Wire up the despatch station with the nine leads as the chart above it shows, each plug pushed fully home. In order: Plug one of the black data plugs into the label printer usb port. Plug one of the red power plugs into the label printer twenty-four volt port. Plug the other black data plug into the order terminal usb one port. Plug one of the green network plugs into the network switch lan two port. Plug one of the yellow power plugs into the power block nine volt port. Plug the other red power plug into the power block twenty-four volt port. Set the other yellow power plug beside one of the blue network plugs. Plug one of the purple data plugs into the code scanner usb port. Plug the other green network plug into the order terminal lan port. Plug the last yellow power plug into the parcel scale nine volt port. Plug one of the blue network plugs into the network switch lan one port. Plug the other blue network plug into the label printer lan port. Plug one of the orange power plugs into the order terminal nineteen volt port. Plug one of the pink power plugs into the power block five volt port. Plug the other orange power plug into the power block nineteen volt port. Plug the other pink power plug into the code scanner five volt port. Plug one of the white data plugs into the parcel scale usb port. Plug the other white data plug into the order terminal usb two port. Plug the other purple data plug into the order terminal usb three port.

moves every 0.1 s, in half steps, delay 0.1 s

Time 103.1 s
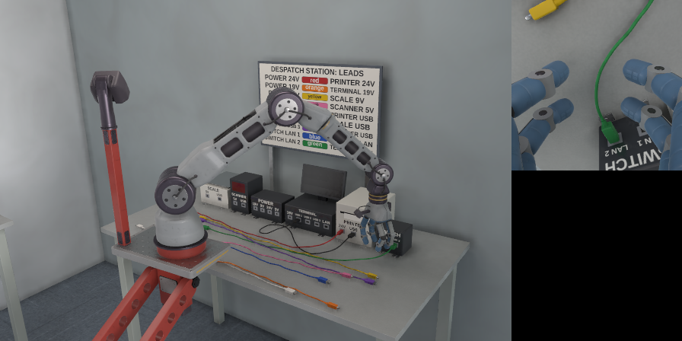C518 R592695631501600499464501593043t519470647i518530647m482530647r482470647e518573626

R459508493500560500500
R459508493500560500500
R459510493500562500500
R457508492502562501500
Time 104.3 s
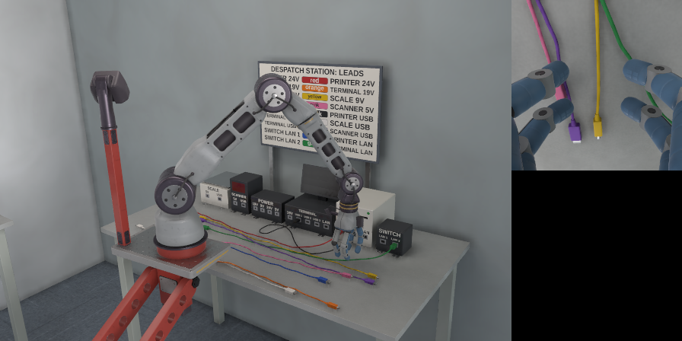C518 R570699628500600500569500573043t519470647i518530647m482530647r482470647e510563625

hold
R500500500
R501502498t500502500i500498500m500498500r500502500
R509506491500498500500t500506500i500495500m500494500r500505500
R521510481500496500500t500509500i500491500m500491500r500508500
R537520465500494500500t500505500i500495500m500495500r500505500
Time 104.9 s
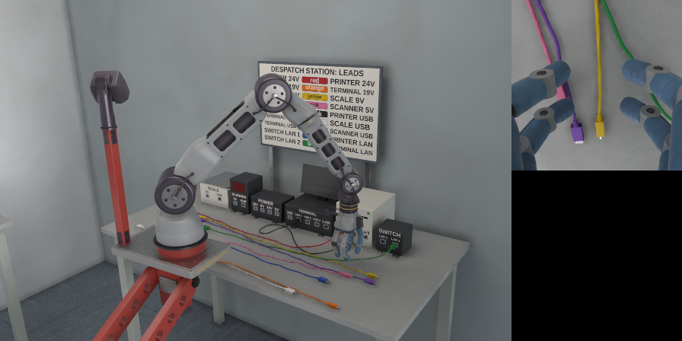C518 R571700627500600500568500573036t519474647i518527647m482526647r482473647e512565623

R549532454502494501500t500505500i500495500m500495500r500505500
R543540459502494501500t500501500i500499500m500499500r500502500
R528544474t500507498i500491497m500491497r500509497
R514538488t500502500i500499500m500498500r500501500
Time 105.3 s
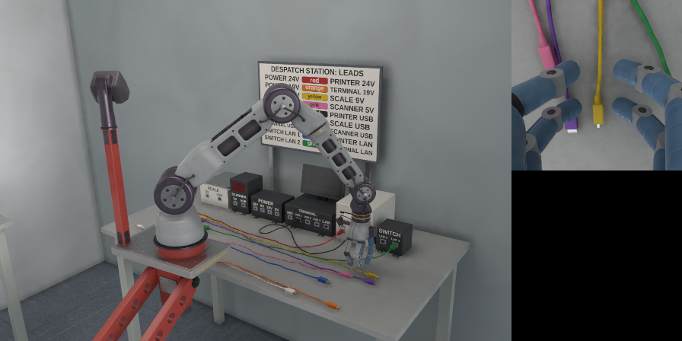C518 R580707619499600500565500576025t519480647i518521647m482521647r482479646e519573619

R506528495t500503499i500496499m500496499r500503499
R505514496t500510496i500486495m500486495r500514495
R509506494t500499501i500501501m500501501r500500501
R510502492
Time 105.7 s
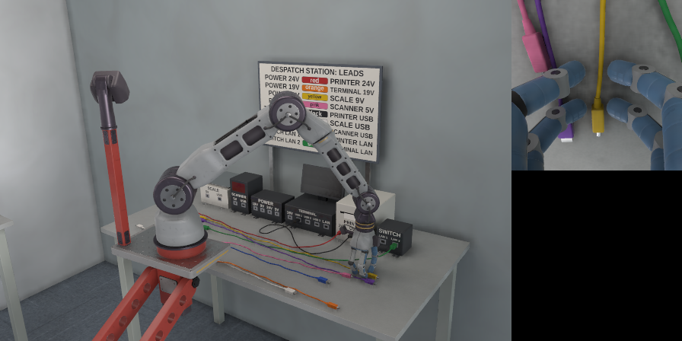C518 R581712617499600500565500576006t519488644i518511643m482512644r482487644e522577618

R507502493i500508503m500507502r500493503
Rr500497501
R501502498
Rt500499500m500502501
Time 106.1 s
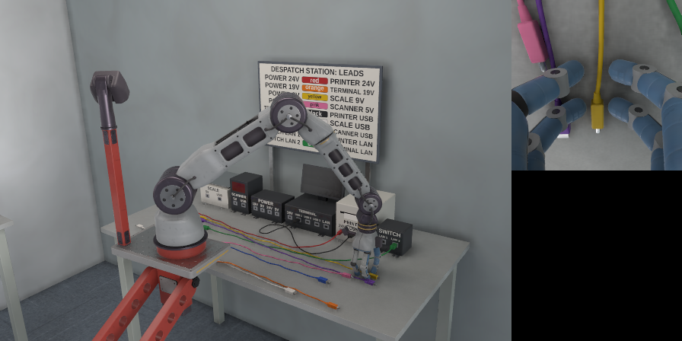C518 R583712616500600500565500576020t519482647i518518646m482518646r482482646e522577618

Rt500498500
Rt500502499i500499500m500500501r500501500
R501504498t500505500i500495500m500496500r500504500
R504504498m500495500r500505500
R502504497t500504500i500495500m500495500r500505500
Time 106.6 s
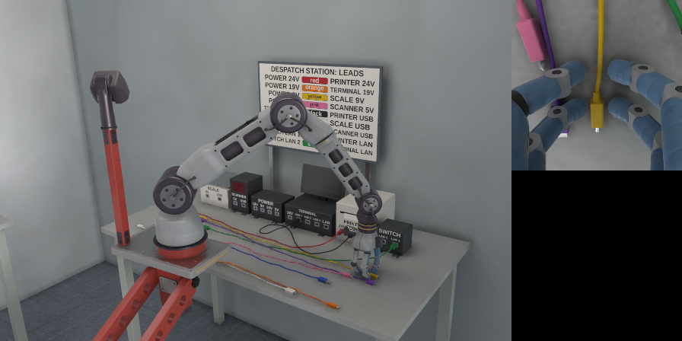C518 R583712616500600500565500576015t519485647i518516646m482517646r482484646e522577618

Rt500505500i500495500m500496500r500504500
Rt500505500i500495500m500496500r500504500
Rt500505500i500495500m500501500r500500501
Rt500505500i500495500m500501500
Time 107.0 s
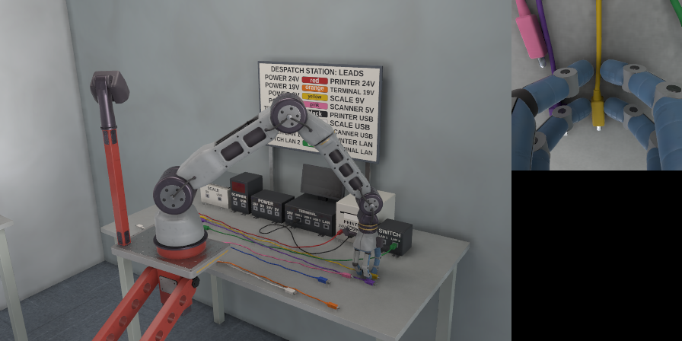C518 R583712615500600500565500576002t519492647i518510647m482514647r482488647e522577617

Rt500505500i500495500r500499500
Rt500505500i500494500
Rt500506500
Rt500506497i500492497m500494498r500506498
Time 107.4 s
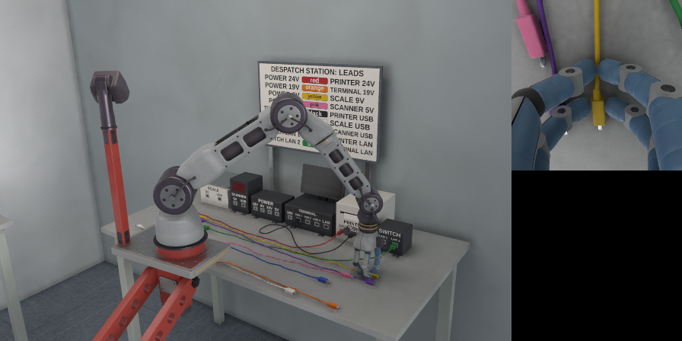C518 R583712615500600500565500576000t519493648i518509648m482515647r482487647e522577617

Rt500515492i500479489m500481492r500520492
Rt500523486i500468480m500471485r500530484
Rt500525485i500465478m500468482r500532481
Ri500467479r500531482
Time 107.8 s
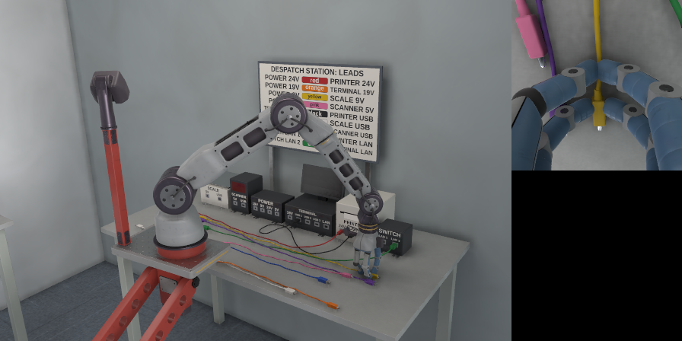C518 R583712615500600500565500576000t518496647i518505646m482512646r482490646e522578617

hold
Rm500469483
R500494500
R500476500
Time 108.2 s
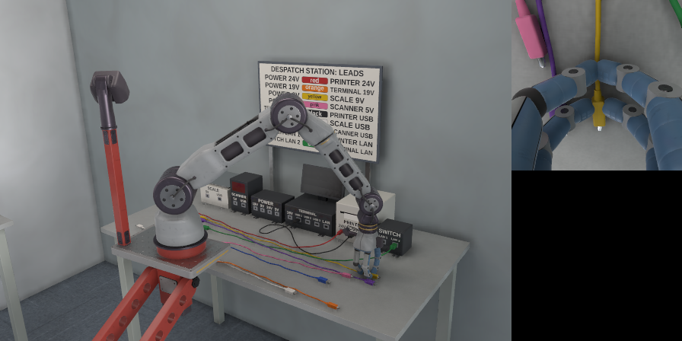C518 R583712615500600500565500576000t519496647i518506647m482512646r482490646e522578617

R493448507500496500500
R480424518500492500500
R460428543500482500500
R429458573500466500500
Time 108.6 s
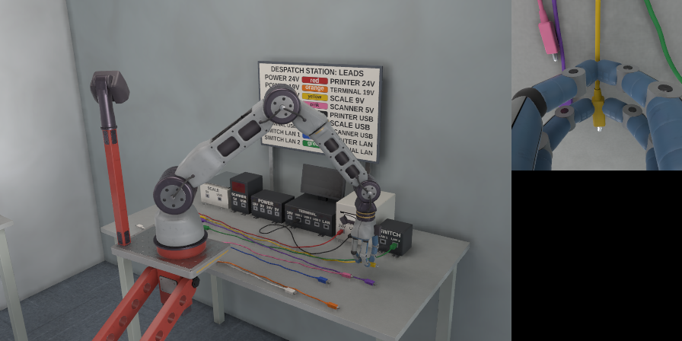C518 R579699620500600500560500580000t519496647i518506647m482512646r482490646e514567620

R408484597500456500500
R402492602500454500500
R402496602500454503500
R402496602500454503500
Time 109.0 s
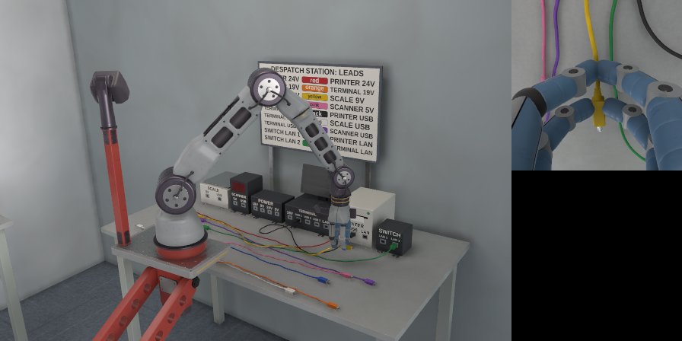C518 R562696638500600500535500594000t519496647i518506647m482512646r482490646e506559628

R402496602502454501500
R402494602500454500500
R402494602500454500500
R402494602500454503500
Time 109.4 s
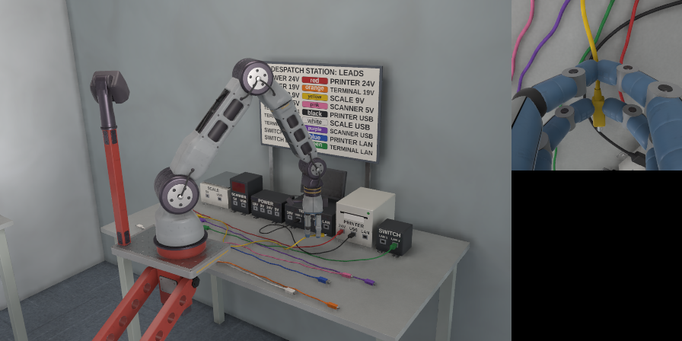C518 R539695662500600499497501600000t519496647i518506647m482512646r482490646e493552644

R402496602500454503500
R402496602502454501500
R402496602502454501500
R403494603502454501500
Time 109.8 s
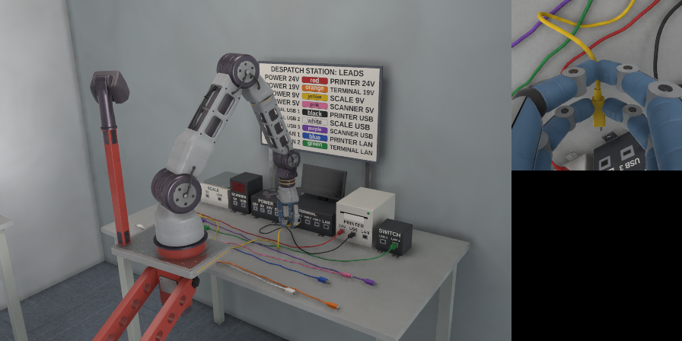C518 R520694681500600499468501595000t519496647i518506647m482512646r482490646e484549654

R403496603500454503500
R402496602500454503500
R403496603502454501500
R406498603502454501500
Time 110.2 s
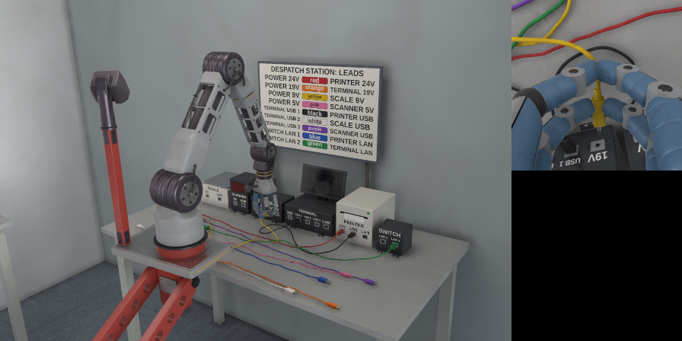C518 R497693706500600499435501576000t519496647i518506647m482512646r482490646e469549668

R426514595502462501500
R460540582502474501500
R491552562502486501500
R508548540502494501500
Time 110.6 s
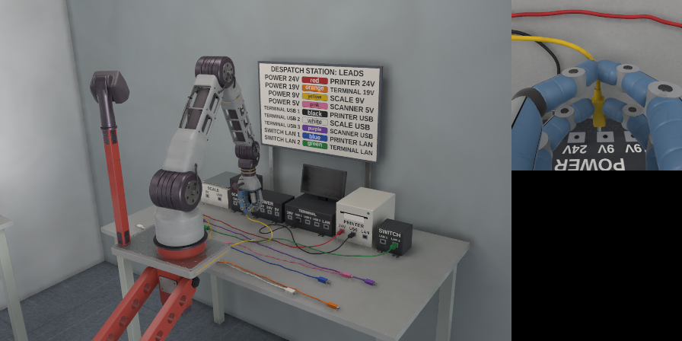C518 R487700723500600499421501561000t519496647i518506647m482512646r482490646e465556681

R511532520502498501500
R507516507
hold
hold
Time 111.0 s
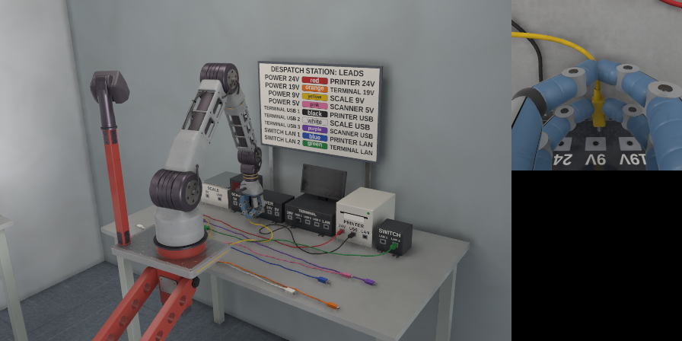C518 R489704726500600499420500560000t519496647i518506647m482512646r482490646e467559685

hold
R508498506499504502500
R514498512496506502500
R517498514
R514498515500504500500
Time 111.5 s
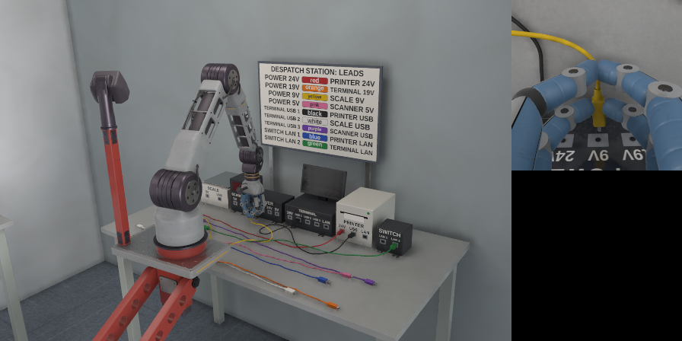C518 R491704727499600498421500562000t519496647i518506647m482512646r482490646e468561685

R513498516
R511500515
R511500515500500500500
R513500516
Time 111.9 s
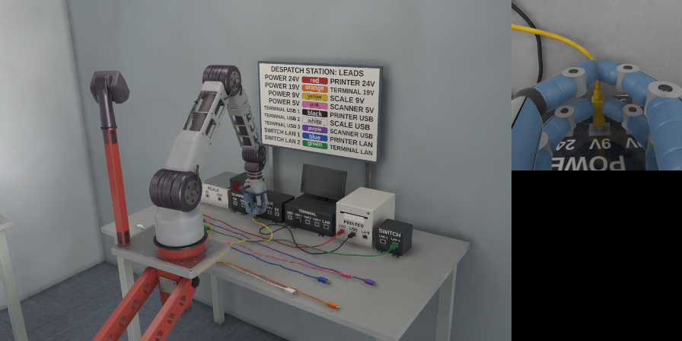C518 R493704730498600498422500563000t519496647i518506647m482512646r482490646e469562686

hold
hold
hold
hold
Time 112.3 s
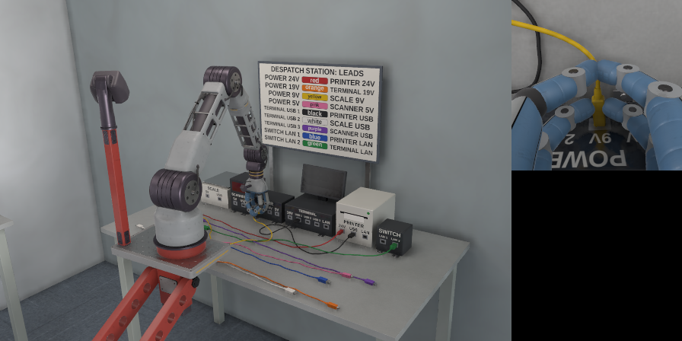C518 R494704731498600497422500563000t519496647i518506647m482512646r482490646e469562687

R502500504t500518489i500473484m500473486r500526486
Rt500504495i500490493m500487494r500511494
R502500501t500491500i500506499m500501500r500497500
Rt500488501i500511501m500504501r500493501
Ri500510502m500504501r500493501
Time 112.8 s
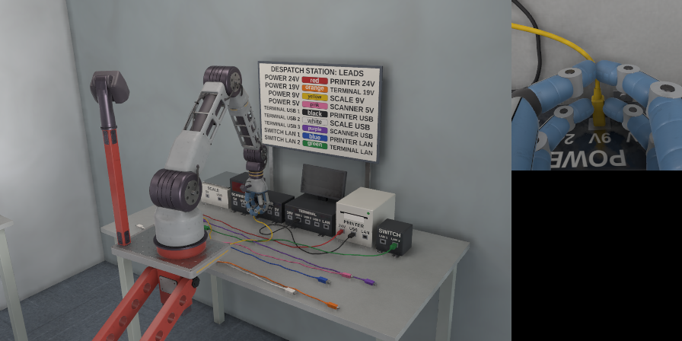C518 R493704731498600498422500563000t519493645i518506645m482513646r482489646e469562686

Rm500504500
Rm500502500r500499500
R498496499i500502500
R495482497t500496500i500505500m500503500r500497500
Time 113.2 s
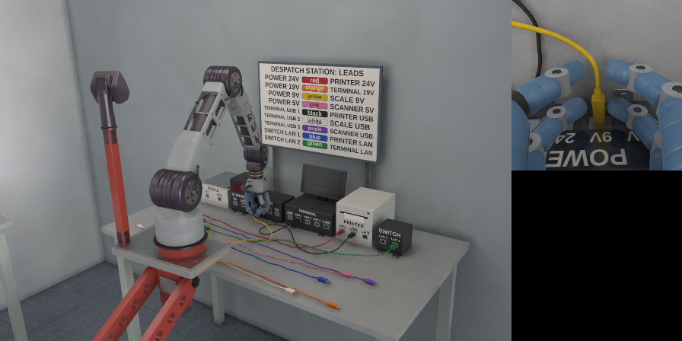C518 R494704731498600498422500563016t519483647i518516647m482517647r482483647e469562686

R491466489500498500500t500493500i500508500m500507500r500493500
R471452468500492500500t500490500i500510500m500510500r500490500
R450450453500484500500t500490500i500510500m500510500r500490500
R443468463500464500500
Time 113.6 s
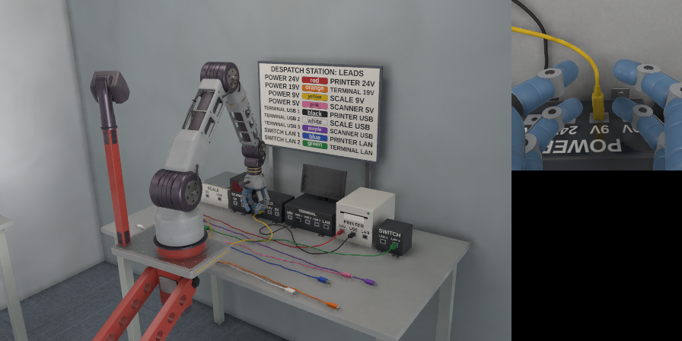C518 R491697728499600498421500561031t519476647i518523647m482523647r482477647e466557682

R445494484500446500500
R449508496500436500500
R450510499500436500500
R451510500500436500500
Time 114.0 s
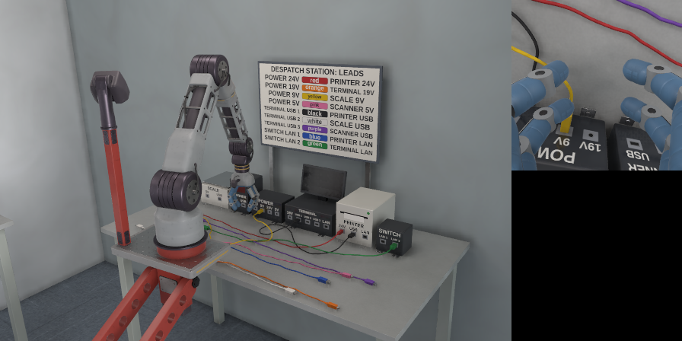C518 R478694723500600498403500525044t519470647i518530647m482530647r482470647e457551679

R451510500500436500500
R451510500502436501500
R450510499502436501500
R450510499502436501500
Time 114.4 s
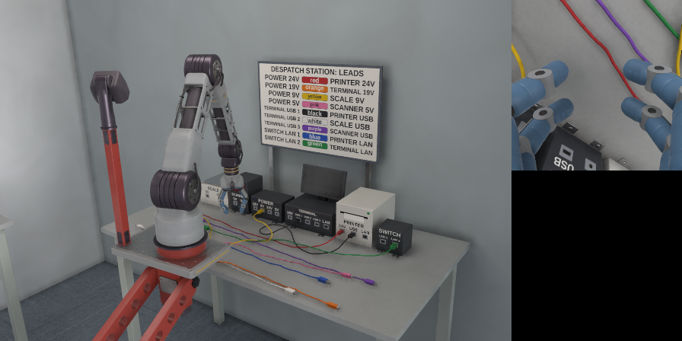C518 R468696723501600499402500478044t519470647i518530647m482530647r482470647e452551680

R451510500500436500500
R451510500499436502500
R454510499500440503500
R466508500502454501500
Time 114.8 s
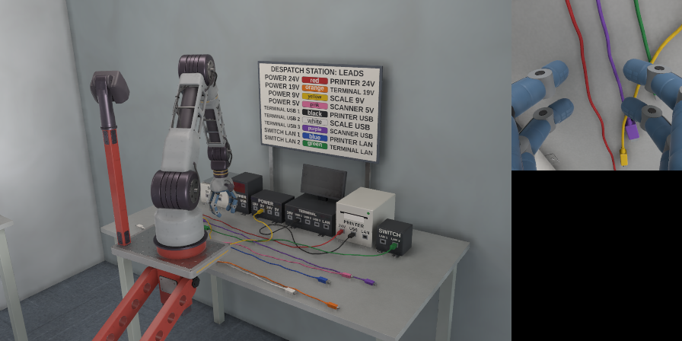C518 R457699723501600499423500436044t519470647i518530647m482530647r482470647e446551682

R477504498502468501500
R488502499500484500500
hold
hold
